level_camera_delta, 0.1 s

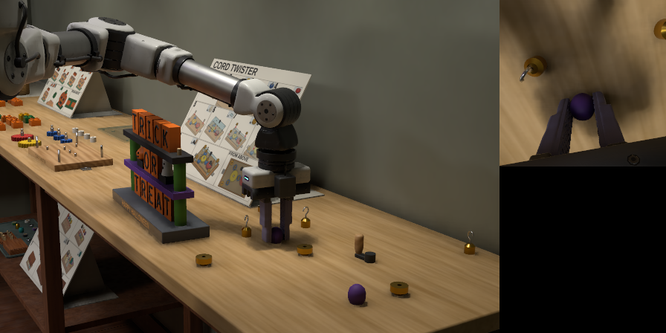R 47 418 1246, 0 100 0, 91 0 41, 24. Base. Camera 434, 0 23 97, 100 0 0

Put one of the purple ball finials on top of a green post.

R500495500500500500476 B500500500
